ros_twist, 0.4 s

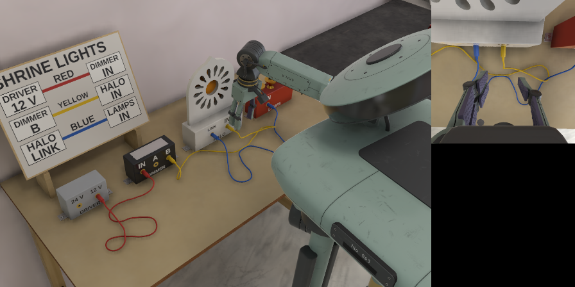R 743 -166 115, 9 1 -100, 15 -99 0, 59. Base. Camera -246 599 1040, 64 -43 -64, -55 -83 0

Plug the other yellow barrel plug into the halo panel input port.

twist: {linear: {x: -0.181, y: -0.025, z: 0.117}, angular: {x: 0.00, y: 0.00, z: 0.00}}
gripper: {position: 0.060}
cmd_vel: {linear: {x: 0.000, y: 0.000}, angular: {z: 0.000}}
